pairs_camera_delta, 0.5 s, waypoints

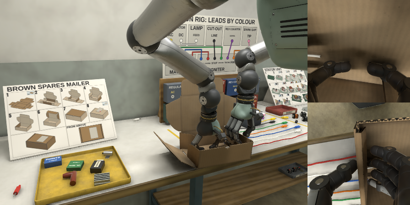R 351 141 856, 1 97 25, -95 8 -29, 21, tips 0 -10 144, 23 27 146, 0 29 146, -23 27 146. L 217 195 878, 6 91 41, -95 18 -26, 23, tips 0 21 129, 23 -101 131, 0 -19 130, -23 -102 129. Base. Camera 416, -1 -97 -25

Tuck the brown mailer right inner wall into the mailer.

R: position x=-1 y=+0 z=+0 grip=-21 thumb thumb_x=+0 thumb_y=+24 thumb_z=-13 index index_x=+0 index_y=-16 index_z=-3 middle middle_x=+0 middle_y=-14 middle_z=-2 ring ring_x=+0 ring_y=-16 ring_z=-4 | L: position x=-1 y=-2 z=+0 rotation rx=+0.1 ry=+0.1 rz=-0.3 grip=+6 thumb thumb_x=+0 thumb_y=+5 thumb_z=+4 index index_x=+0 index_y=-4 index_z=-4 middle middle_x=+0 middle_y=-1 middle_z=+0 ring ring_x=+0 ring_y=+0 ring_z=+0
